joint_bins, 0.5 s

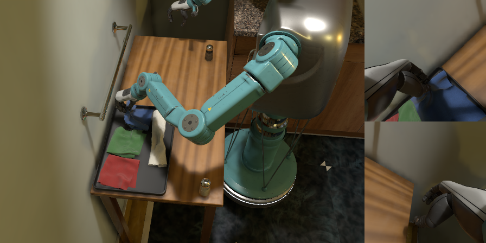R joints 99 46 -125 104 27 -52 101, 567 -258 122, 14 -2 -99, 98 -12 14, 45, tips 15 16 124, 21 77 125, 4 77 125. L joints 51 45 -60 91 25 -63 61, 577 286 73, 3 1 -100, -98 -20 -3, 0, tips 15 -45 123, 22 -56 125, 4 -55 124. Torso joints 303. Base. Camera 83 983 1107, 20 -56 -81, -94 -34 0

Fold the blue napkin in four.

128 128 128 128 128 128 128 120 128 128 128 128 128 128 128 128 128 130 143 132 161 138 109 129 0 128 128 128 128 128 128 128 128 128 128 128 128 128
